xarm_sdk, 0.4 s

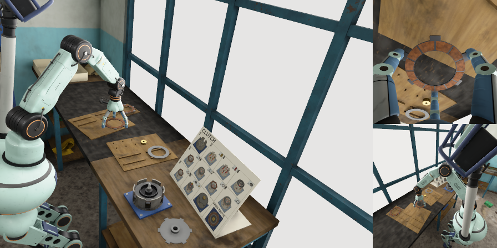R 438 196 69, 0 0 -100, 98 17 0, 133, tips 0 -74 148, 65 37 148, -65 37 148. Base. Camera -160 -1184 922, 56 68 -48, 81 -57 15
arm.set_servo_cartesian([438.4, 196.0, 68.6, -179.8, -0.2, 100.0])
arm.set_gripper_position(797)
arm.move_thumb(0.0, -74.4, 148.2)
arm.move_index(64.7, 36.9, 148.2)
arm.move_middle(-65.1, 37.0, 148.1)
base.move(0.0, 0.0, 0.0)

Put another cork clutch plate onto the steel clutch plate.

arm.set_servo_cartesian([422.7, 95.8, 78.9, -179.7, 0.3, 98.6])
arm.set_gripper_position(708)
arm.move_thumb(0.0, -64.4, 150.3)
arm.move_index(51.6, 29.7, 151.2)
arm.move_middle(-52.0, 28.2, 151.1)
base.move(-0.1, -0.2, 0.0)
